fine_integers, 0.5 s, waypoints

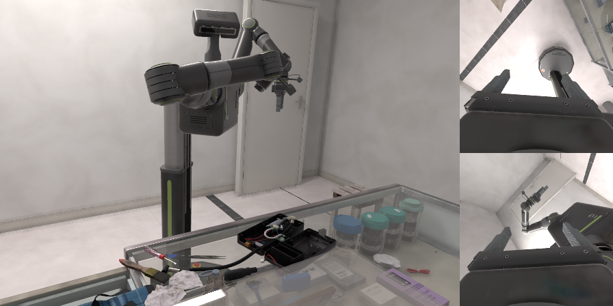R 337 -207 452, -7 99 -14, -60 -16 -79, 110. L 311 319 279, 0 0 -100, 0 -100 0, 110. Camera 490 -1335 478, -24 93 -26, 96 26 4
33741,-20705,45172,-16732,4984,5377,11000,31088,31944,27894,-31407,-3,34,11000

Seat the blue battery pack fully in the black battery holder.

50189,-31019,42631,-5356,11785,7490,11000,31037,32011,27856,-31411,-1,14,11000
